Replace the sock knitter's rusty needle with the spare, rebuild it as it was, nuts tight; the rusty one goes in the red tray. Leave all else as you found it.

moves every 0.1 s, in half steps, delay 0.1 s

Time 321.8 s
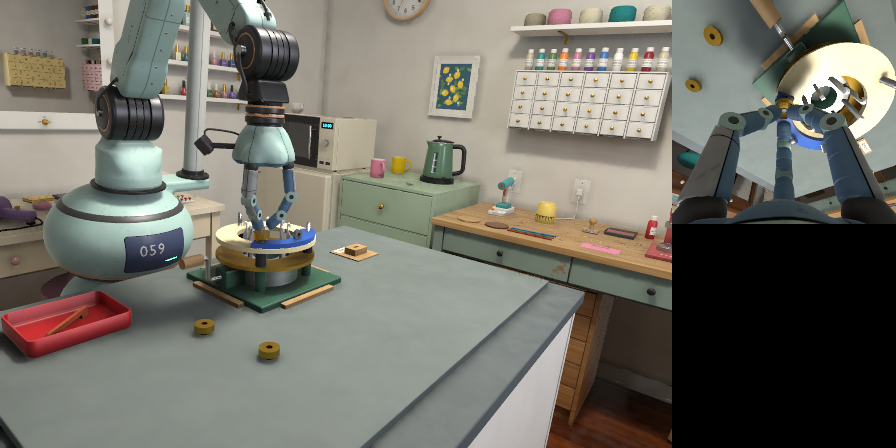C514 R473547433500600500531500595010t500487647i511506647m488507647e421438485

R500518500500508500500
R500514500500546500500
R500508500500586500500
R500508500502606501500i500502500
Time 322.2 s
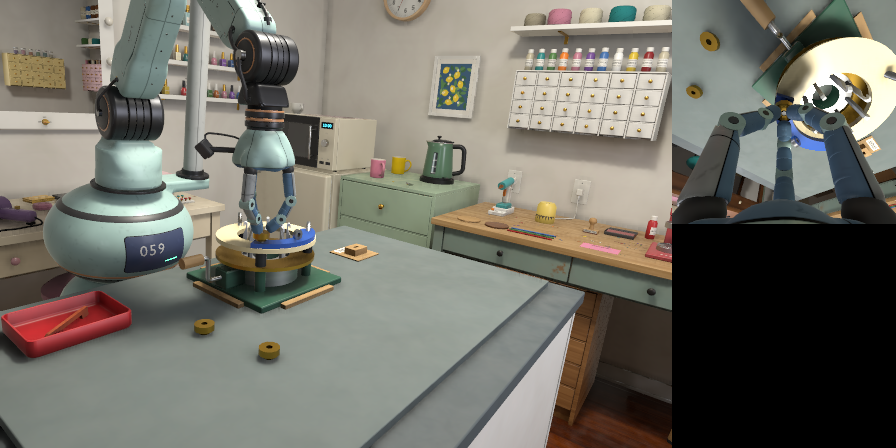C514 R473548433501600500544500590010t500487647i511505646m489507647e422438484

R500508500502612501500m500499500
R500508500502614501500
R500506500500612500500i500503501
R497506501500610500500
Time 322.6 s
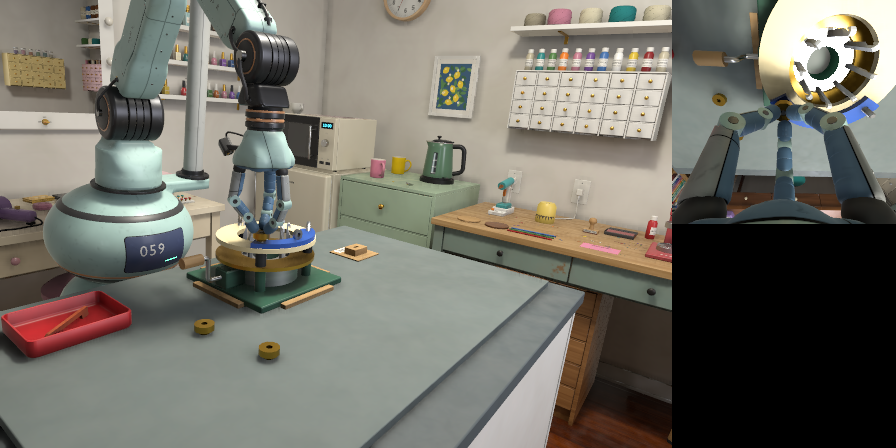C514 R473548433500600500595500530009t500486647i511505646m489507646e422438484

R499506502502610501500m499499501
R500506500502610501500i501503501
R500506500502610501500i501503501
R499506502503612499500
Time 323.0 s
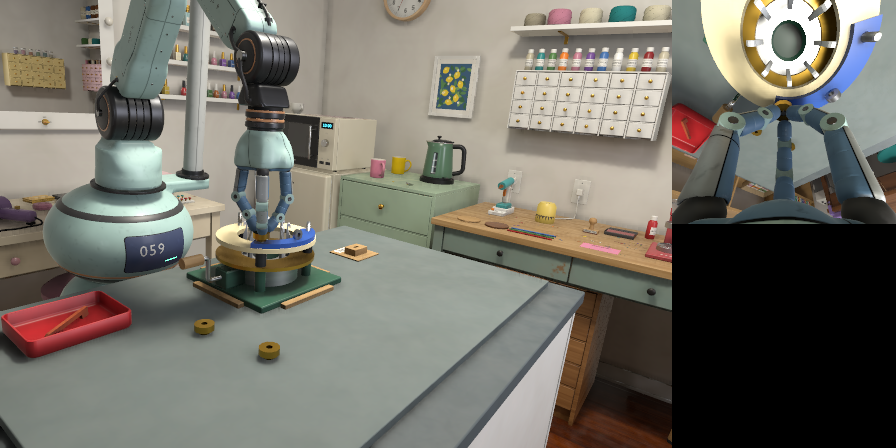C514 R473548433500600499587500451010t500486647i511506646m489507646e422438484

R499508502501614498500m498498501
R501508503500612500500
R501508503502612501500i502502501
R501508503503614499500t500502499
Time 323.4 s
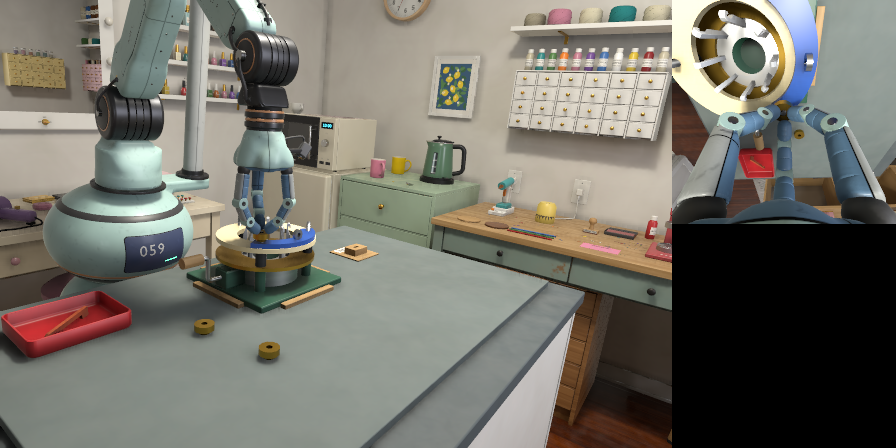C514 R473548433500600499525499403010t500486647i510507646m489507646e422438484

R501508503503614499500
R502508501501610498500i502501501
R502508501501612498500i502500501
R502508501501614498500
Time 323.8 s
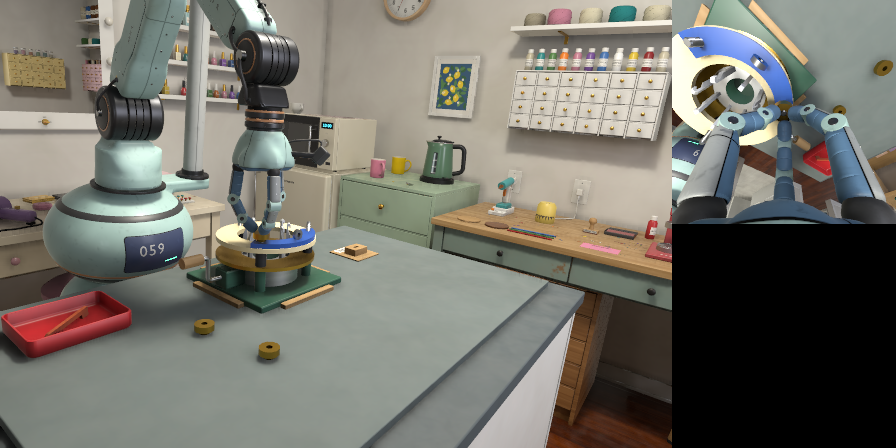C514 R473548433500600500446500416010t500486647i511508646m489507646e422438484

R502508501502610501500
R502508501502612501500i502499501
R502508501500612500500t500499500
R502508501501610498500m498498501
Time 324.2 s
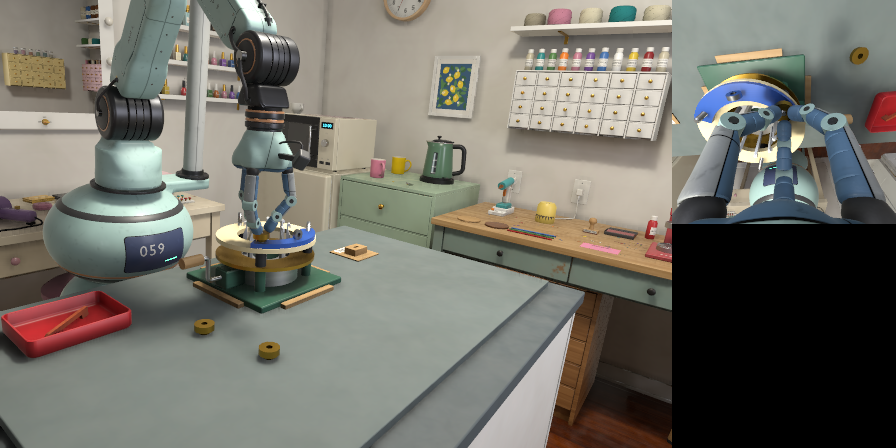C514 R473548433499600500401499484009t500488646i511507646m489507646e422438484

R502506501501604498500m498498501
R503498499500568500500
R502490501500520500500
R502490501500460500500m499500501
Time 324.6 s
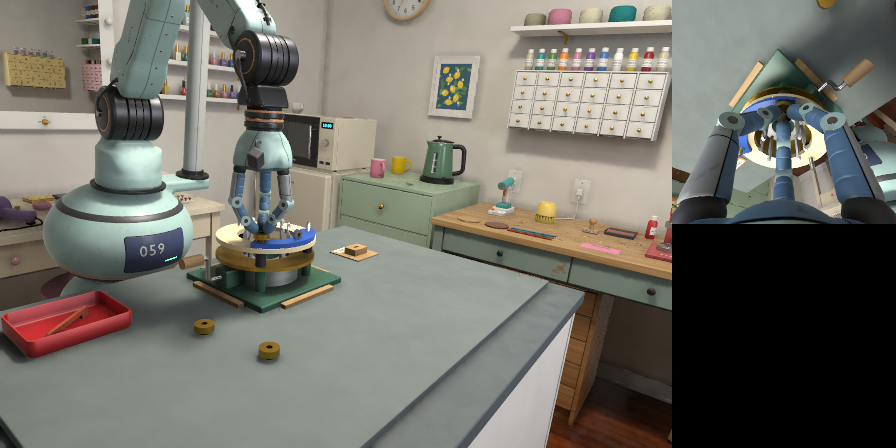C514 R473548433500600500413500549010t500487646i512506647m488505647e422438484

R500494500500414500500i499500500m501502500
R500500500500394500500i499500499m501502499
R500500500500392500500m501501499
R500500500498388499500
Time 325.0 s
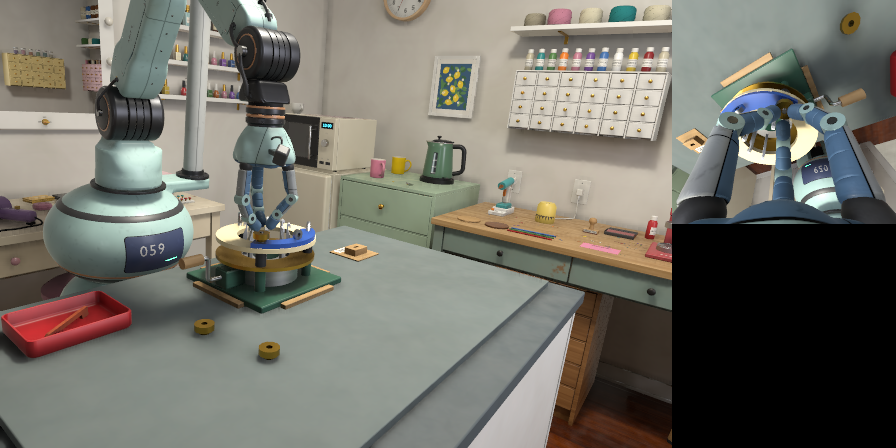C514 R473547433500600500400500501010t500487646i512506647m488506647e422438485

R500500500498390499500
R498500499500388500500
R500500500499390502500
R500502500500390500500
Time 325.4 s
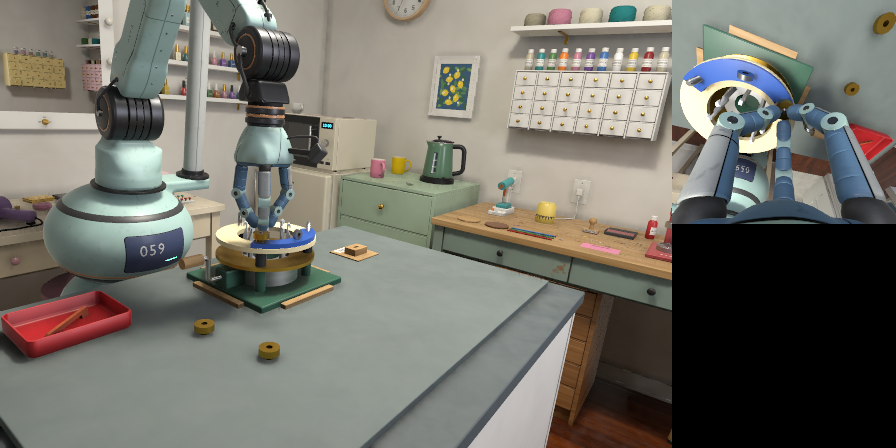C514 R473547433500600500431500427010t500487646i512506646m489506647e421438485

R500500500500388500500
R500500500500390500500
R500500500499390502500
R500502500499392502500
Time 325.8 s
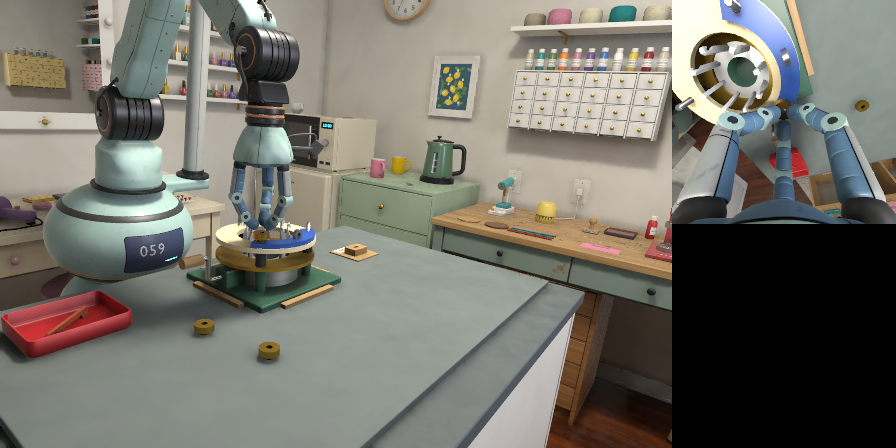C514 R473547433500600500508500400010t500487646i512506646m489506647e421438485

R500500500500392500500
R500500500500390500500
R500500500500390500500
R500500500500388500500
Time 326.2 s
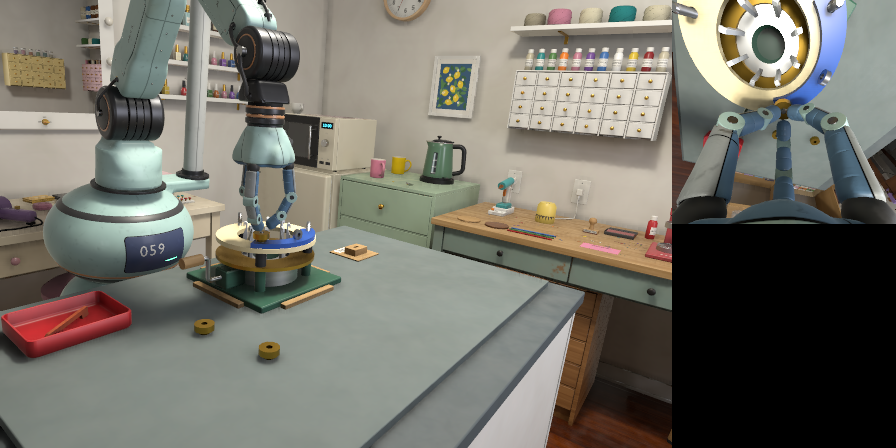C514 R473547433500600500577500436010t500487646i512506646m489506647e421438485

R500500500500388500500
R500500500499390502500
R500500500499390502500
R500500500500390500500
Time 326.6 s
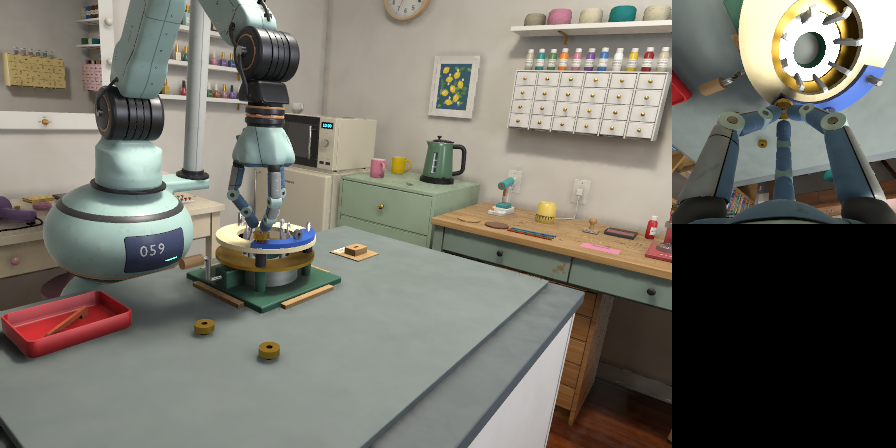C514 R473547433500600500599500514010t500487646i512506646m489506647e422438485

R500500500500390500500
R500500500500388500500
R500500500500398500500
R500500500498436499500
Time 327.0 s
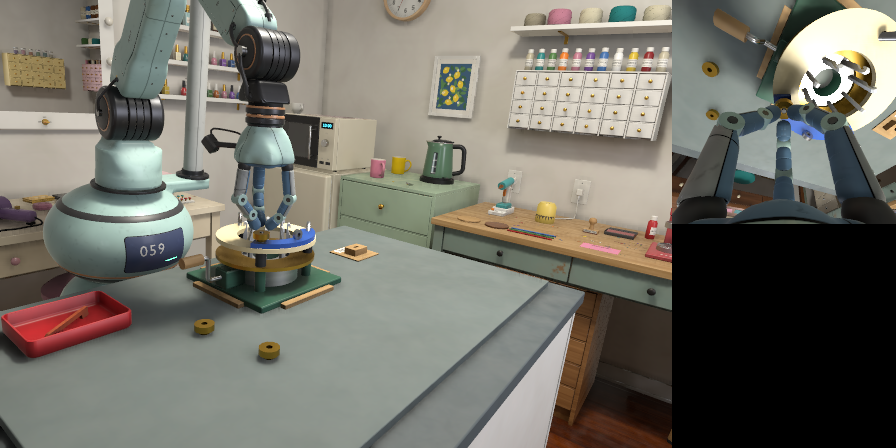C514 R473547433500600500557500582010t500487646i512506646m489506647e422438485

R500500500498476499500
hold
hold
R500510500
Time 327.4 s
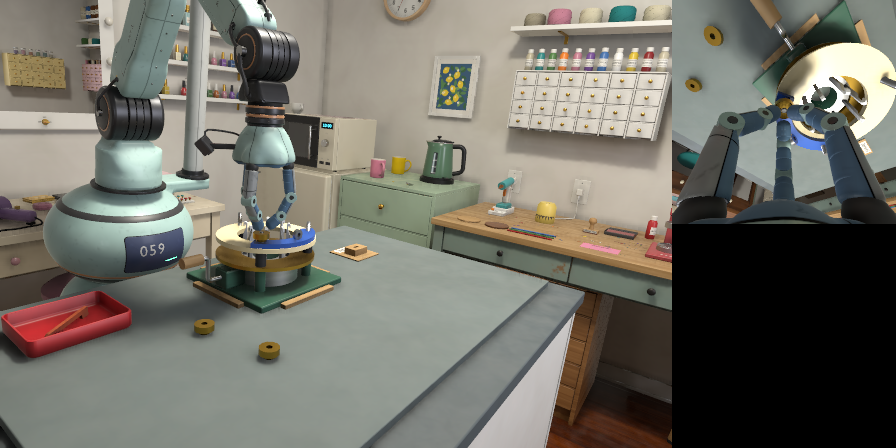C514 R473547433500600500531500595010t500487646i512506646m489506647e421438485

R500518500500508500500
R500514500502546501500
R498508499502586501500
R498508499500608500500
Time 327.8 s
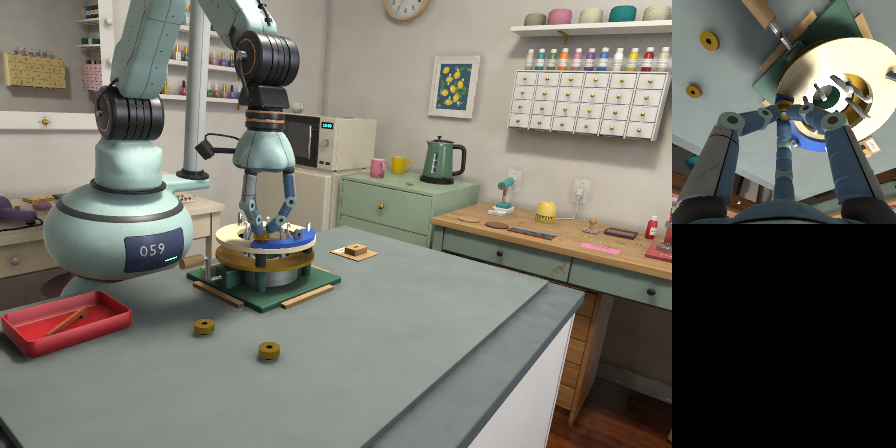C514 R473549433500600500544500590010t500487646i512505646m489506646e422438484

R500506500500612500500t500502499i497500499m503498499
R500506500502610501500t500505498i493497497m506496497
R500506500502614501500
R499506502500612500500m505496497
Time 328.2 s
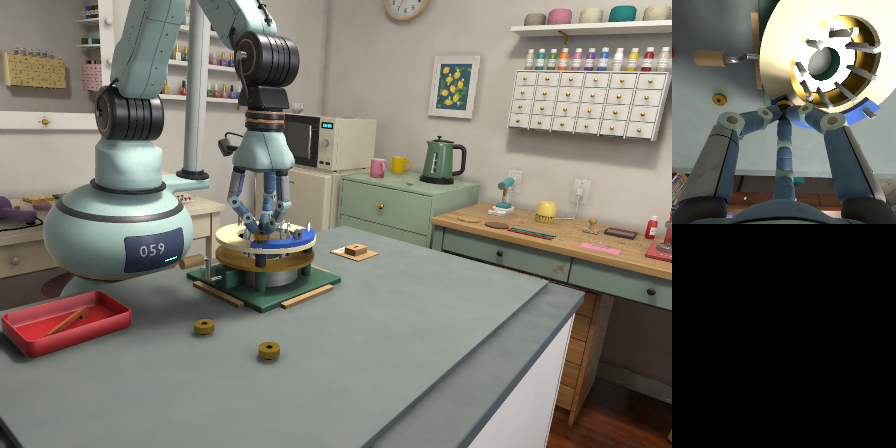C514 R473549433500600500595500531006t500487646i509505645m491506645e422439484

R501504503500610500500t500505498i496499498m504497498
R501504503501612498500i495498497m504497497
R502504501501614498500i497499498m503499498
R504502502501612498500t500502499i498500500m501500500
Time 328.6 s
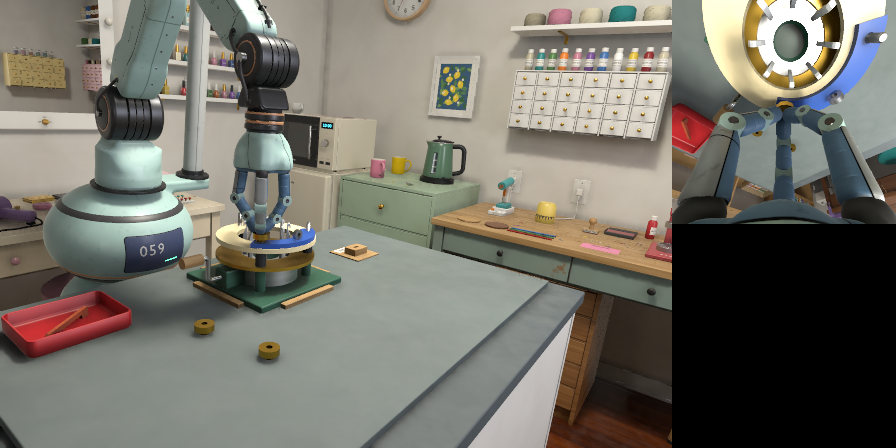C514 R472549433500600500588500452001t500489645i507503644m494503644e422439484

R504502500501612498500m500501500
R503504499501610498500t500498501i504504502m495504503
R503504499500612500500t500498502i504504503
R503504499500612500500t500498502
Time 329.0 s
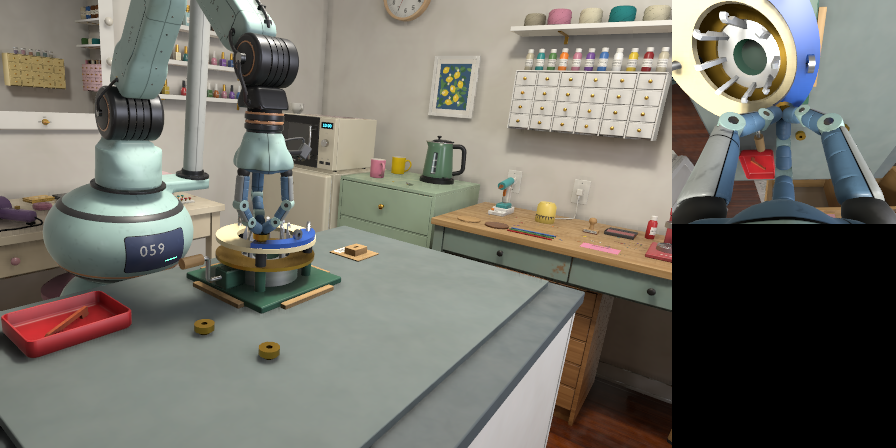C514 R473549433500600500524500403002t500488645i507503644m493503644e422438484

R501504498500610500500i504504503m496503503
R501504498501612498500t500498501m495503502
R501506498501612498500t500498501i505504503m495503503
R500506500500612500500i505504502
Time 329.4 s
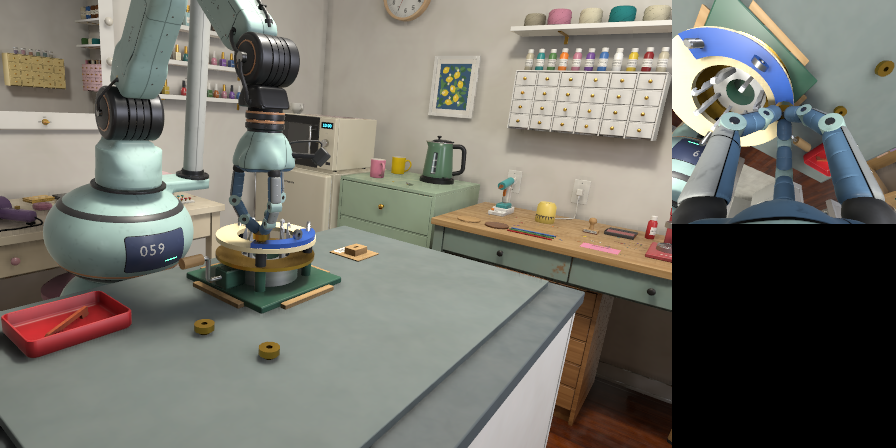C514 R473549433500600500445500416006t500487647i509504646m491506645e422438484

R500506500500614500500i505505503m495501503
R500506500500610500500t500498500
R498508499502610501500t500499500i504506503m494501503
R500508500502612501500t500501499i504506502m493500502
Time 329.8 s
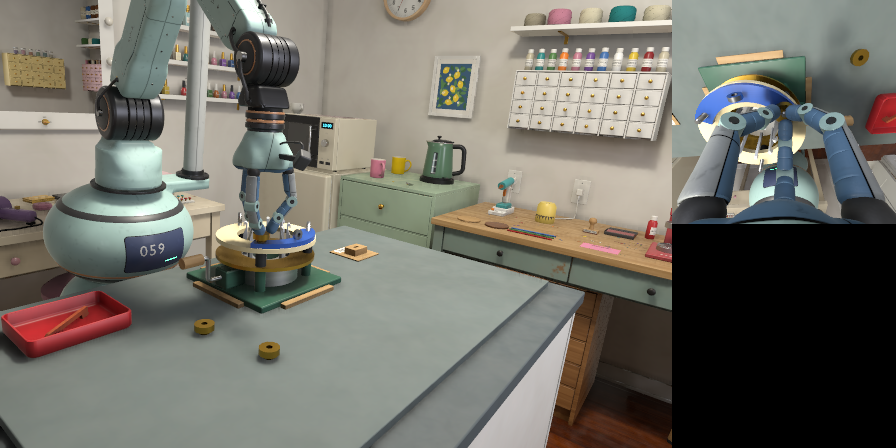C514 R473549433500600500401500483009t500486647i511505646m491507646e422438484

R499506502500604500500
R499498502500568500500i505506503m492500503
R499490502500520500500i505506503
R500490500500460500500
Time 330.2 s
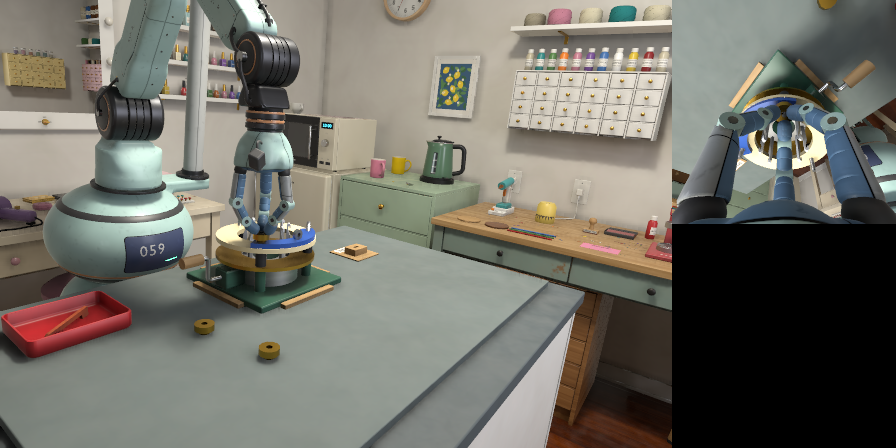C514 R473549433500600500413500549011t500487646i512507647m488507647e422438484

R500494500500414500500i498498499m502500499
R500498500500394500500i497496498m504499498
R500500500500390500500i497496498m505499498
R500500500500390500500i498498499
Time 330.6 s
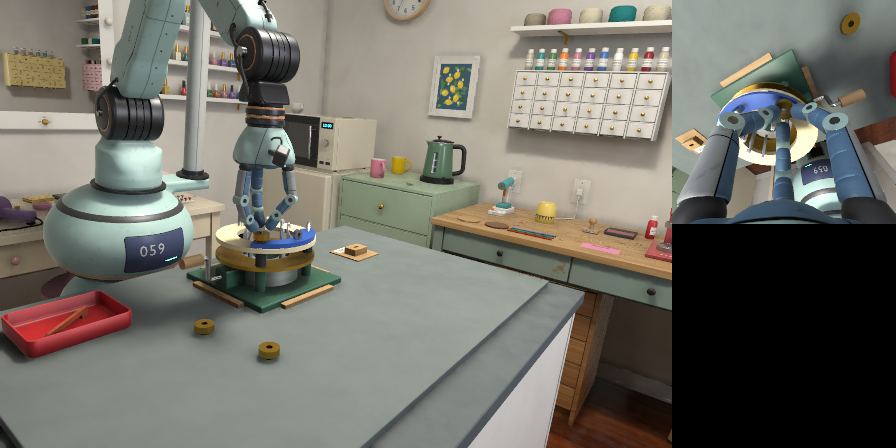C514 R473547433500600500400500501014t500487646i513509648m486507648e422438485

R500500500500390500500
R500500500500388500500
R500500500500388500500
R500500500500390500500
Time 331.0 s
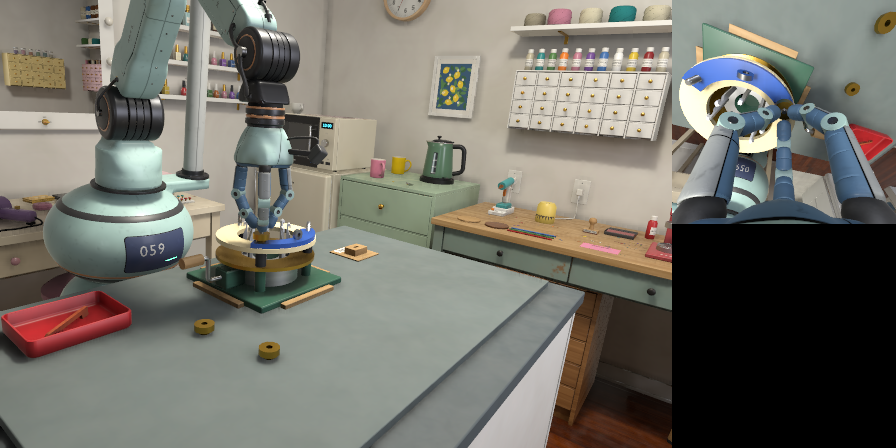C514 R473547433500600500432500427010t500487646i512507647m489506647e422438485

R500500500500392500500
R500500500500390500500
R500502500500390500500
R501502498500390500500
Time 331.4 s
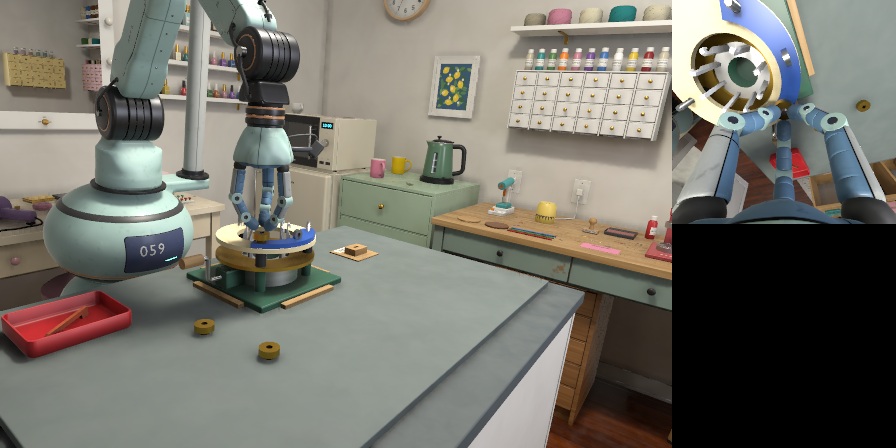C514 R473547433500600500507500400010t500487646i512507647m489506647e422438485

R500500500500390500500
R500500500498390499500
R500500500498392499500
R500500500499390502500
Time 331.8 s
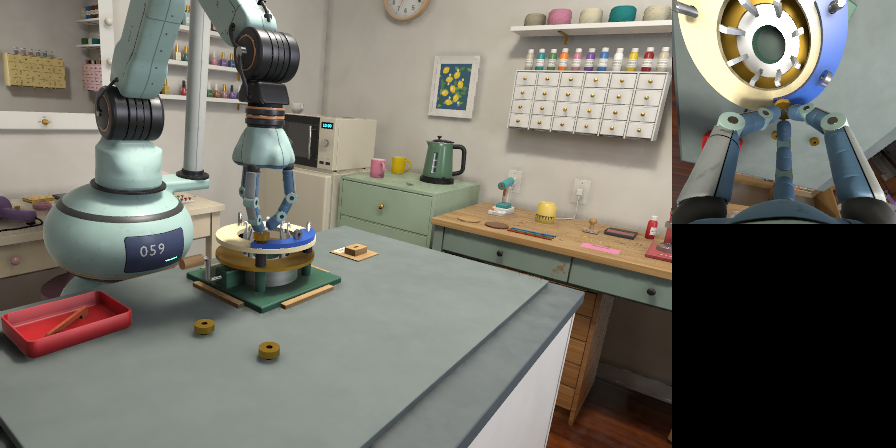C514 R473547433500600500578500437010t500487646i512507647m489506647e421438485

R500500500499390502500
R500500500500390500500
R500500500500390500500
R500500500499392502500
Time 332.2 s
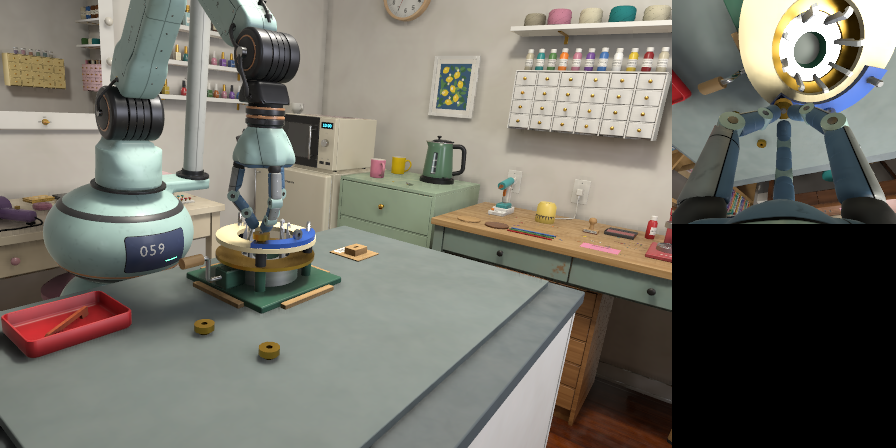C514 R473547433500600500599500515010t500487646i512507647m489506647e422438485

R500500500499390502500
R500500500500390500500
R500502500500396500500
R500510500500436500500
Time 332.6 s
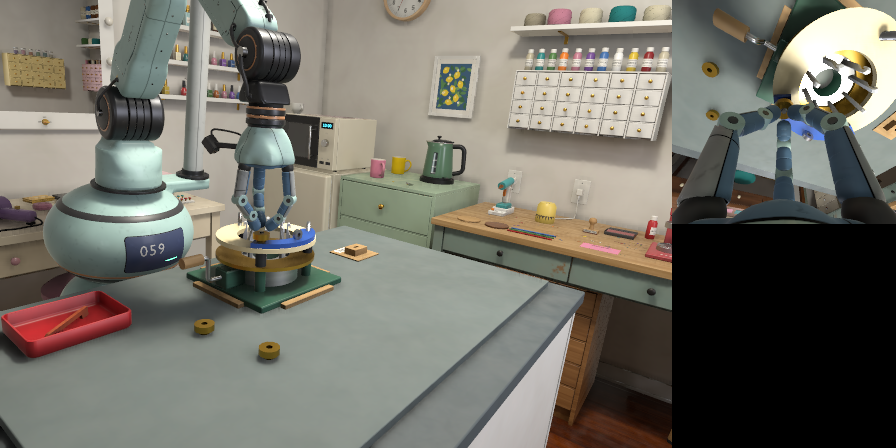C514 R473547433500600500557500582010t500487646i512507647m489506647e422438484

R500516500500484500500
R500512500500540500500
R498508499500586500500
R498508499500608500500
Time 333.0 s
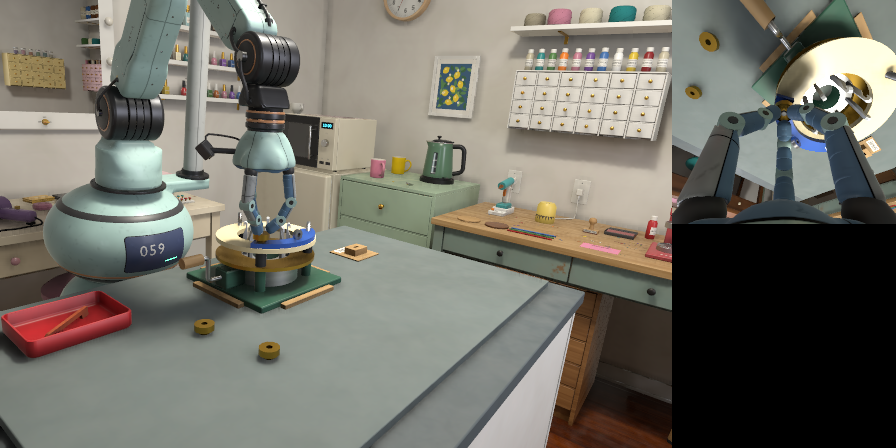C514 R473549433500600500544500590010t500487646i512506646m489507646e422438484

R500508500500614500500
R500508500500612500500m499499500
R500508500502612501500i499502501
R500508500502612501500
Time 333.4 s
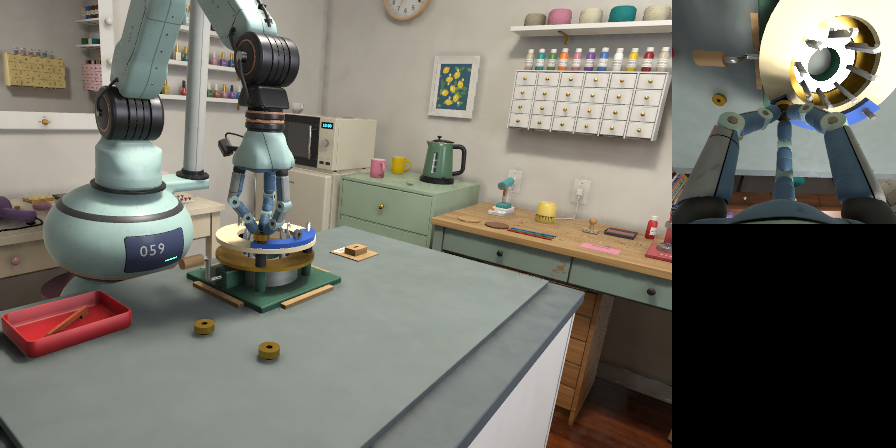C514 R473549433500600500595500531010t500487646i512505646m489507646e422438484

R500508500500614500500t500501500m499499501
R500508500500614500500
R498508499500614500500i500503501
R498508499503614499500
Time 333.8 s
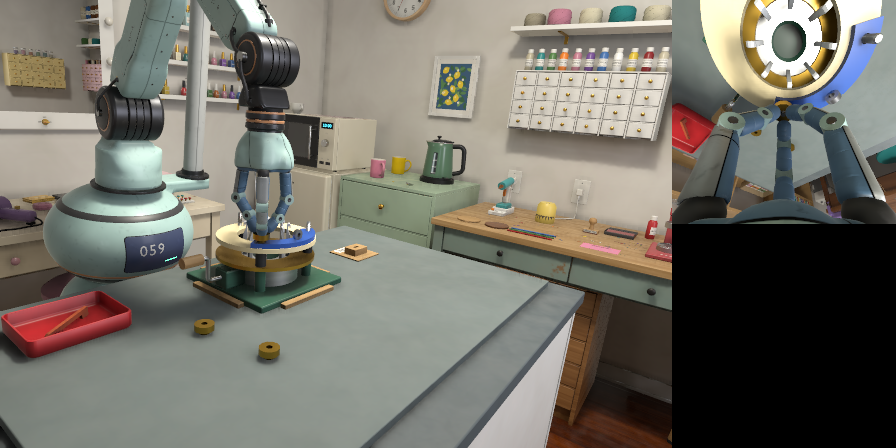C514 R473549433500600499588500452010t500486647i511505646m489506646e422438484

R500508500503612499500i500504501
R500508500502612501500
R499508502502614501500t500502499m498500501
R499508502500612500500
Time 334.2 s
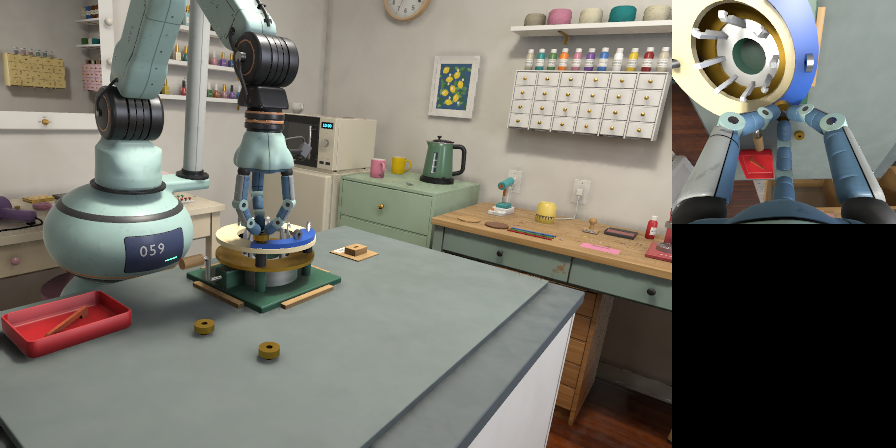C514 R473549433500600500524500403009t500486647i510506646m489506646e422439484

R500508500500614500500i501503501
R502508501503612499500i502503501
R502508501503614499500
R500508500500612500500
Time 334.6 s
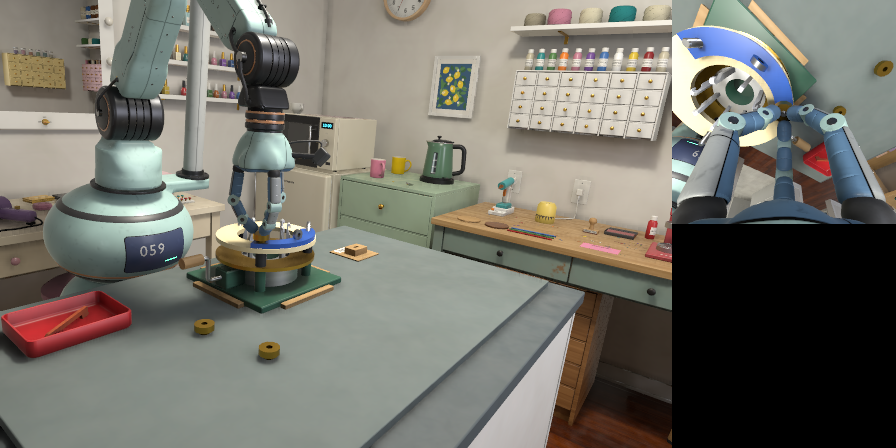C514 R473549433500600500445500416010t500487647i510507646m489507646e422439484

R500508500500612500500i502502502
R500508500500614500500m498498502
R500508500500614500500i502501502
R502508501501612498500i503501501
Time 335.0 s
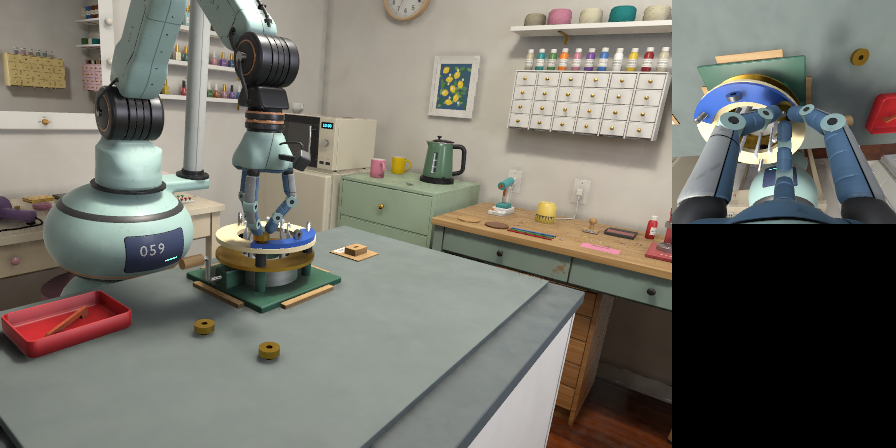C514 R473549433500600500401500483009t500487646i510507647m489507647e422438484

R502506501501606498500t500499500m498498501
R501500498500566500500i503501501
R501492498500528500500m497498501
R500490500i501500500
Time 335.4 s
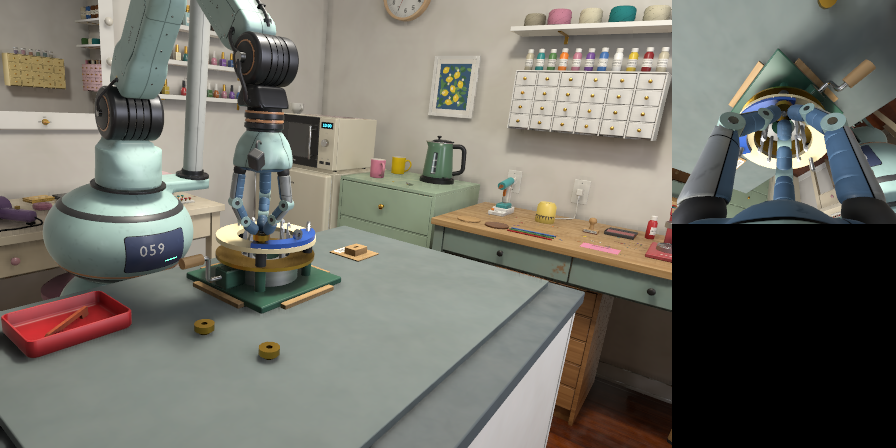C514 R473549433500600500413500549010t500487646i512507647m489506647e422438484

Ri499499499m500501499
Ri498499499m501501499
Rm501501499
R502500501500492500500t500494501i505503500m495504500
